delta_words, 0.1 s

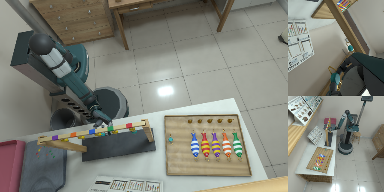R -291 791 135, -4 -23 -97, 100 5 -5, 13, tips 18 27 107, 17 66 107, 6 43 68. Base. Camera 1908, -9 91 40, 99 10 0

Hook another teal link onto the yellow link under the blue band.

R down 5 near 2 tipaway 0 close 2t500501499i501497500m500500500 B500500500
